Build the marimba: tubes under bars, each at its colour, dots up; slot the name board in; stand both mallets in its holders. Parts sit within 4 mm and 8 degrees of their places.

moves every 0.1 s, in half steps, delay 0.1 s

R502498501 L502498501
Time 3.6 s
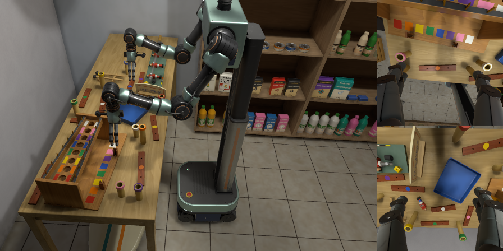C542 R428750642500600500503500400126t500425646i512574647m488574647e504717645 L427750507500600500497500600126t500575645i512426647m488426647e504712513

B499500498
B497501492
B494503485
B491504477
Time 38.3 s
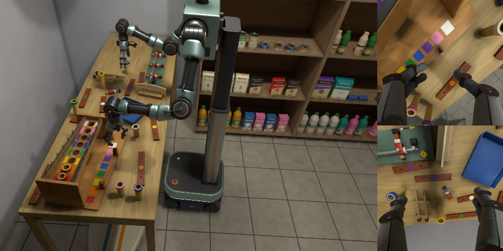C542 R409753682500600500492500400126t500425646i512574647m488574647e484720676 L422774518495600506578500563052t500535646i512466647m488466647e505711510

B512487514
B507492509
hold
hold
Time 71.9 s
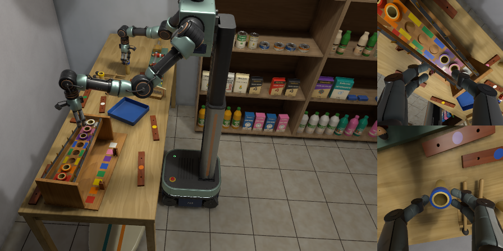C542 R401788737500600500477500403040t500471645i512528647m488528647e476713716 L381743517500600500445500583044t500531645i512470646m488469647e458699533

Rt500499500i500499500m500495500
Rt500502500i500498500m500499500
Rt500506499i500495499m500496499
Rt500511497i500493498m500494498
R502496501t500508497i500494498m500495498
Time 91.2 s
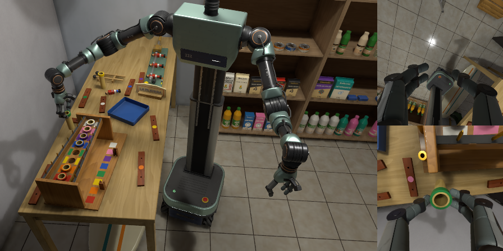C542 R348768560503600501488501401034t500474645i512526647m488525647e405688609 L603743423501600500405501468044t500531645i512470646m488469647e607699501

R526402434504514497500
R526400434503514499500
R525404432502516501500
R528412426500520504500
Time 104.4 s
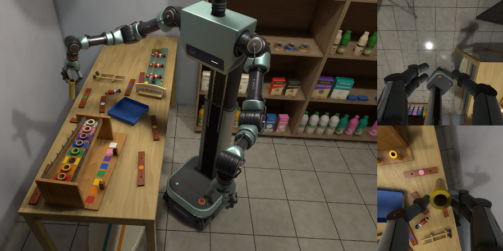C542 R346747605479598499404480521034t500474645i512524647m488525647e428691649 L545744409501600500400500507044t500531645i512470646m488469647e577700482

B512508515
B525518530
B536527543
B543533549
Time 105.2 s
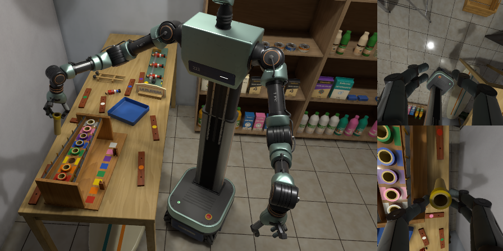C542 R350748526480598494402480500034t500474645i512524647m488525647e421692590 L586744378501600501401501485044t500531645i512470646m488469647e601699459

B511508514
hold
hold
hold
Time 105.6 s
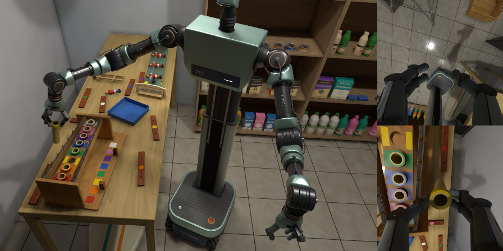C542 R352747517480598493402480497034t500474645i512524647m488525647e422691576 L594742377501600500402501481044t500531645i512470646m488469647e609700455

hold
hold
hold
hold
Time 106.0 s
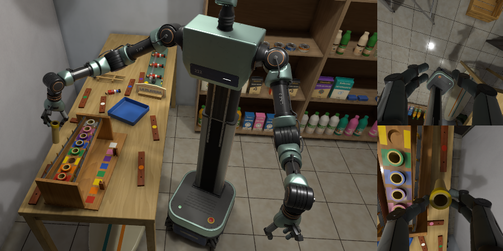C542 R351748516481598493402480497034t500474645i512524647m488525647e422691575 L593743377501600500402501481044t500531645i512470646m488469647e608699454

hold
hold
R507482495501502498500
R514464478501504498500
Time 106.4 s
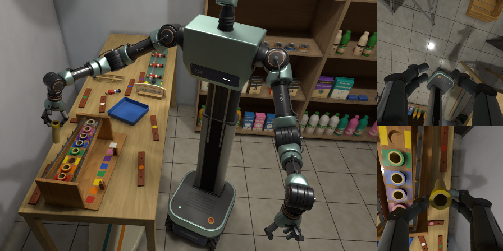C542 R352747517481598493402480497034t500474645i512524647m488525647e422691576 L594742377501600500402501481044t500531645i512470646m488469647e608699454

R523440460500506496500
R532422449501508494500
R536422445501510494500
R543434441500512491500
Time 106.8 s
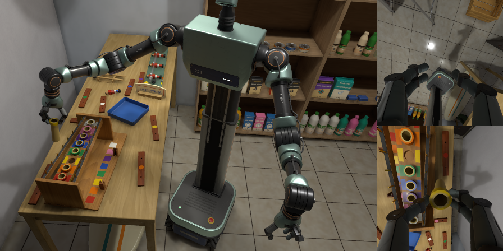C542 R357735507484599494401484502034t500474645i512524647m488525647e421691569 L594743377501600500402501481044t500531645i512470646m488469647e608699454

R554460436500514487500
R564488427503514481500
R563516425505516482500
R555532432505516487500
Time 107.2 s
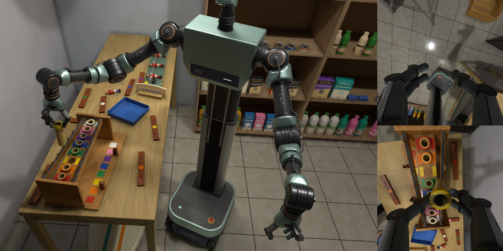C542 R368729492495600497401495512034t500474645i512524647m488525647e423692553 L594742377501600500402501481044t500531645i512470646m488469647e608699454

R540540451505512491500
R525540470502508496500
R512536490
R504528502500500500500
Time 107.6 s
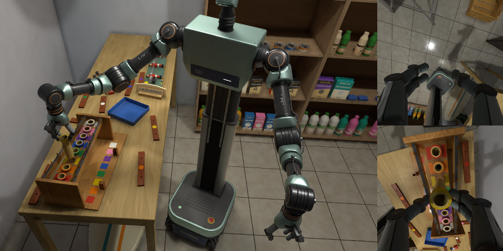C542 R376737482500600500402500520034t500474645i512524647m488525647e429695540 L594743377501600500402501481044t500531645i512470646m488469647e608699454

R500514504
R501502503
hold
hold
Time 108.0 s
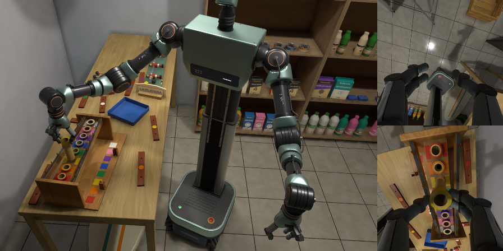C542 R376741482500600500402500520034t500474645i512524647m488525647e430696540 L594743377501600500402501481044t500531645i512470646m488469647e608699454

hold
hold
hold
hold
R502504501
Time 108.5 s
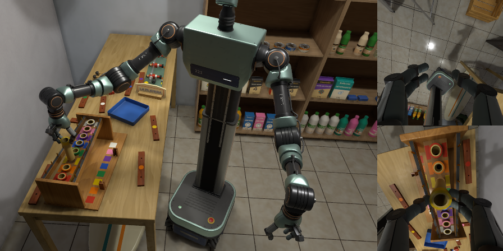C542 R376741482500600500402500520034t500474645i512524647m488525647e430696540 L594743377501600500402501481044t500531645i512470646m488469647e608699454

R501512498502500501500
R501514498
R502516501
R503518504
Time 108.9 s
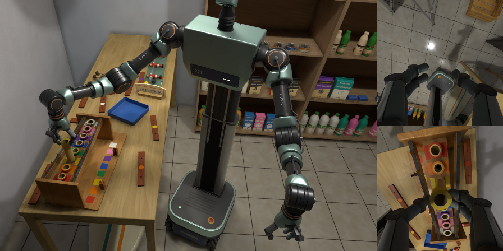C542 R375743482500600501402500520034t500474645i512524647m488525647e430696539 L594743377501600500402501481044t500531645i512470646m488469647e608699454

R503522504
R501536503
R501552503
R502562501
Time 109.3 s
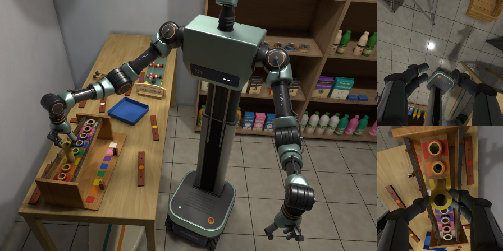C542 R375749482500600501402500520034t500474645i512524647m488525647e431697539 L594743377501600500402501481044t500531645i512470646m488469647e608699454

R504564502
R504562502
R501558503
R501544503
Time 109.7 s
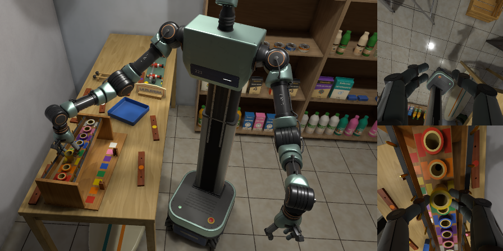C542 R375764482500600501402500520034t500474645i512524647m488525647e433698536 L594743377501600500402501481044t500531645i512470646m488469647e608699454

R503526504t500508498i500493498m500493498
R504514502t500503499i500498499m500498499
Rt500499500i500501500m500501500
Rt500498500i500503500m500502500
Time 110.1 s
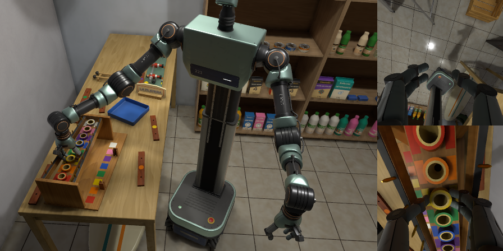C542 R375771482500600501402500520034t500473645i512524647m488525647e434697534 L594743377501600500402501481044t500531645i512470646m488469647e608699454

R501500503t500497500i500504500m500504500
Rt500496500i500505500m500504500
Rm500505500
Rt500497500i500504500
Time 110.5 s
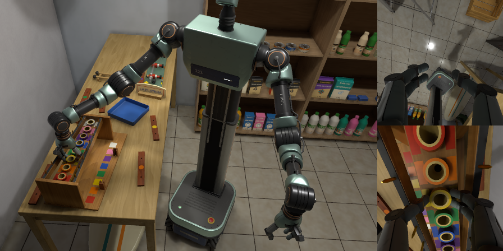C542 R375771482499600501402499520040t500471645i512527646m488527647e434697534 L594743377501600500402501481044t500531645i512470646m488469647e608699454

R503496504t500497500i500504501m500504501
R504478505
R503456506502500501500t500501500i500501500m500501500
R504438505t500501500
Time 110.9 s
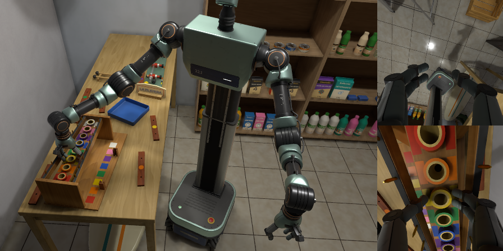C542 R375770481500600501402499520047t500468645i512531647m488531647e434698535 L594743377501600500402501481044t500531645i512470646m488469647e608699454

R511430506t500499500i500501499m500501499
R524432506t500499500i500501500m500501500
R539442507
R538454505
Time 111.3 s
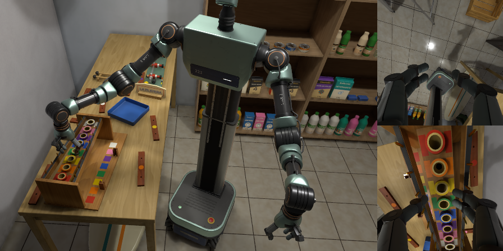C542 R378756482499600501402499520047t500467645i512532646m488532647e433700540 L594743377501600500402501481044t500531645i512470646m488469647e608699454

R529468504
R514484503
R505494503
hold
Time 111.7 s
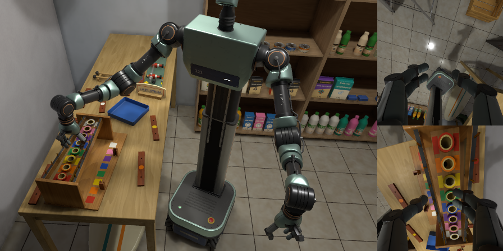C542 R384749483499600502402499519048t500467645i512532647m488532647e434703544 L594743377501600500402501481044t500531645i512470646m488469647e608699454

hold
hold
R501498503
B500500498
B498498491
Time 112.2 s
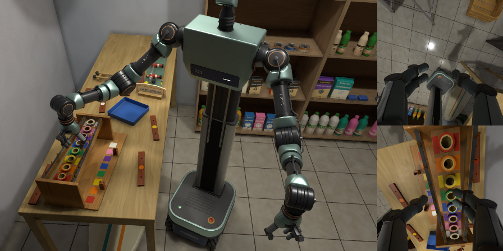C542 R384749483499600502402499520048t500467645i512532647m488532647e434703543 L594743377501600500402501481044t500531645i512470646m488469647e608699454

B496496481
B494493470
B492492461
B489490452
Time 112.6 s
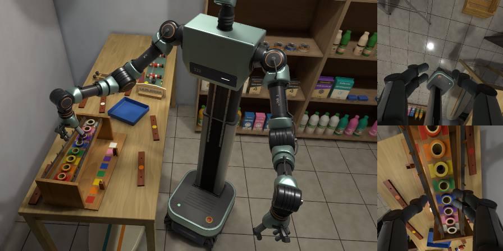C542 R378749496499600502403499526048t500467645i512532647m488532647e433703552 L581743377501600500401501488044t500531645i512470646m488469647e602699453

B487488443
B486486436
B486486432
B484486427
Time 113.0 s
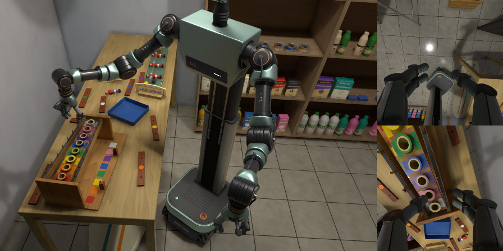C542 R368749536500600502410499543048t500467645i512532647m488532647e431703579 L546743382501600500400501506044t500531645i512470646m488469647e581699454

B483485423
B483484421
B483484421
B482484420
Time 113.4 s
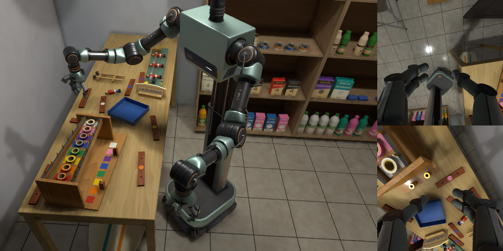C542 R365749589500600502422499563048t500467645i512532647m488532647e436703615 L502743398501600500404501529044t500531645i512470646m488469647e554699459

B483485424
B484485426
B486486432
B487487436
